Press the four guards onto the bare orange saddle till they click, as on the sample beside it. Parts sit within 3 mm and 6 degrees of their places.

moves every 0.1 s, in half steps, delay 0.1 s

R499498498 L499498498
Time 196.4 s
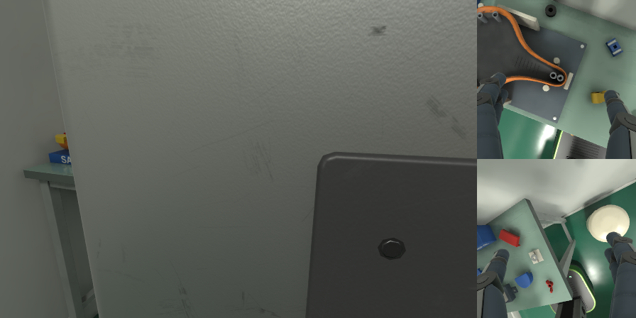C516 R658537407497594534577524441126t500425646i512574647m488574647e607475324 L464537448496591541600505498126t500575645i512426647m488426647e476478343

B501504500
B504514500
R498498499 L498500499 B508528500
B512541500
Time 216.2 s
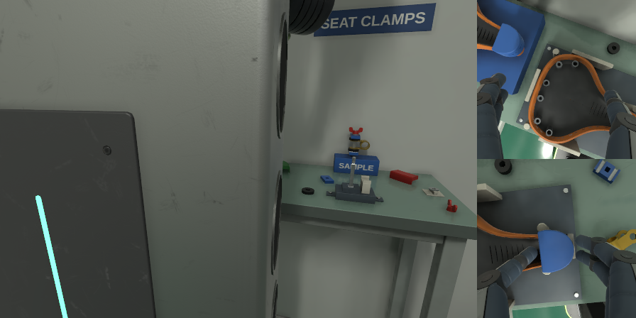C516 R464553454513593533595498468051t500465646i512533647m488534647e521471363 L418537472496591541600505498126t500575645i512426647m488426647e430478368

R496464501
R486470506
R475480514
R465488522
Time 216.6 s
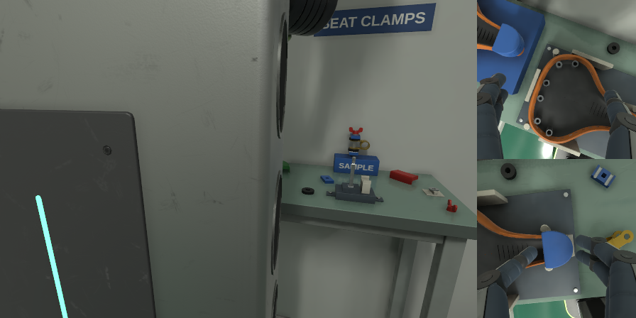C516 R463548454513593533595498468051t500465646i512533647m488534647e520471363 L418537472496591541600505498126t500575645i512426647m488426647e430478368

R463496523
R465500522
R475512514
R491528504
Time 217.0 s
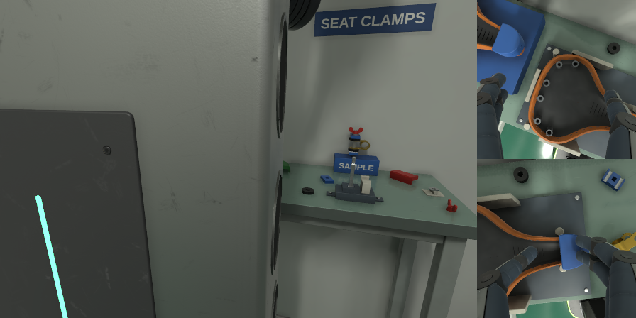C516 R458548458513593533595498468051t500465646i512533647m488534647e516468367 L418537472496591541600505498126t500575645i512426647m488426647e430478368

R504544495
R513560489
R516566488m500496502
R514564485
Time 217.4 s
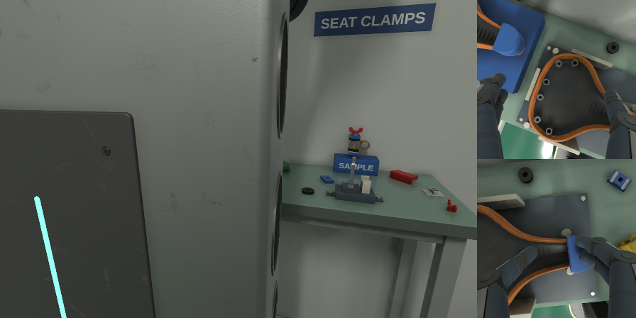C516 R456549459514593534595497468053t500465646i512533647m488537643e513465371 L418536471496591541600505498126t500575645i512426647m488426647e430478368

R509544488m500496507
R502512492m500496509
R500492492m500496510
R505486491
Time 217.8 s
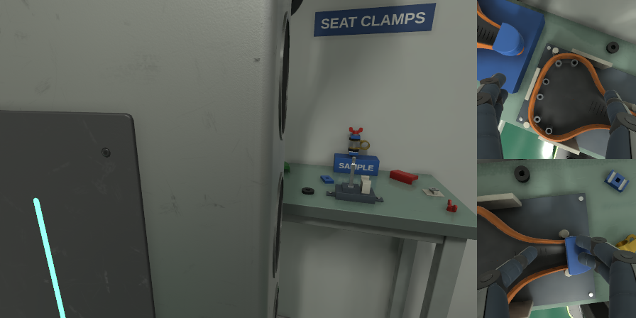C516 R457550459517593532595494468052t500465646i512534647m488535642e512464372 L418537472496591541600505498126t500575645i512426647m488426647e430478368

R516488486m500497505
R531492479
R541496472
R546498469m500501500
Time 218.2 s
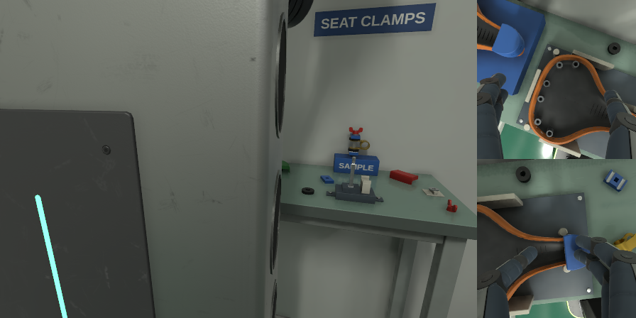C516 R458548458514594532595497468050t500465646i512534647m488531650e517469366 L418537472496591541600505498126t500575645i512426647m488426647e430478368

R538510473m500502499
R526528482m500502498
R513536489t500505500i500495500m500494497
R505532495
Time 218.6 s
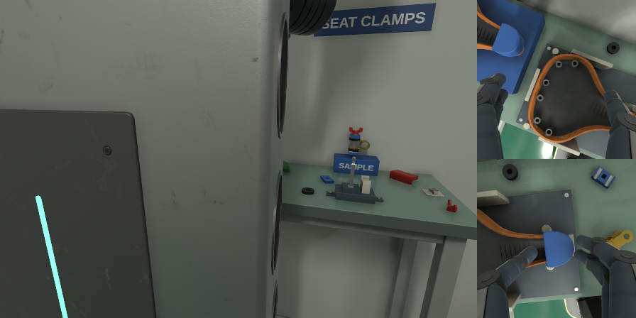C516 R464549454513593533595498468051t500465646i512534647m488532649e521471362 L418537472496591541600505498126t500575645i512426647m488426647e430478368

R502522499t500505500i500495500
Rt500505500i500495500
Rt500512497i500492498m500489497
Rt500525490i500481494m500478492
